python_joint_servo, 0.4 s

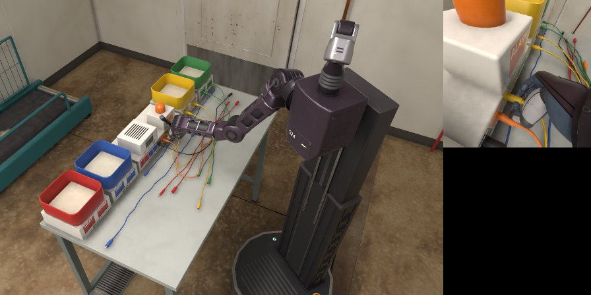R joints 18 20 50 54 -31 -60 113, 334 -597 25, 45 -25 -86, -78 -58 -24, 2, tips 13 28 89, 15 47 91, 5 38 53, -9 36 47, -18 35 43. Torso joints 839. Base. Camera 791 651 1262, -36 -61 -70, -88 48 4
arm.servo_j([0.312, 0.342, 0.881, 0.949, -0.542, -1.052, 1.976])
arm.gripper.move(0.002)
arm.move_thumb(0.013, 0.028, 0.089)
arm.move_index(0.015, 0.047, 0.091)
arm.move_middle(0.005, 0.038, 0.053)
arm.move_ring(-0.009, 0.036, 0.047)
arm.move_little(-0.018, 0.035, 0.043)
torso.move(0.839)
base.move(0.000, 0.000, 0.000)

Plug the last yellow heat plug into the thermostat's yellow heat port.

arm.servo_j([0.318, 0.354, 0.880, 0.929, -0.541, -1.036, 1.977])
arm.gripper.move(0.000)
arm.move_thumb(0.018, 0.046, 0.079)
arm.move_index(0.020, 0.029, 0.079)
arm.move_middle(0.005, 0.038, 0.052)
arm.move_ring(-0.009, 0.036, 0.046)
arm.move_little(-0.019, 0.035, 0.043)
